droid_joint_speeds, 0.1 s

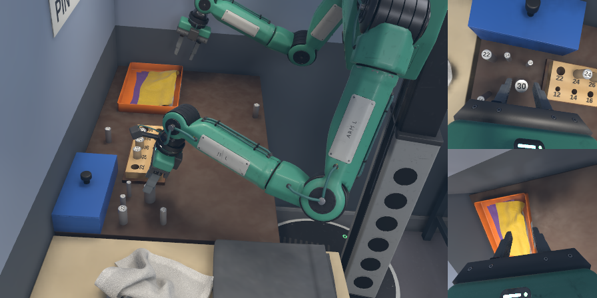R joints 20 13 -4 95 17 -95 85, 634 -302 125, 31 6 -95, -93 -18 -31, 45. L joints 8 27 -14 102 18 -82 29, 566 334 67, 37 6 -93, 19 -98 1, 46. Torso joints 796. Base. Camera 272 1252 899, 9 -80 -60, -98 -18 8

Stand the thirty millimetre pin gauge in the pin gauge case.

[0.00, 0.00, 0.00, 0.00, 0.00, 0.00, 0.00, 0.59, 0.00, -0.02, -0.01, -0.10, -0.02, 0.10, -0.02, 0.58, 0.000, 0.000, 0.000, 0.00]
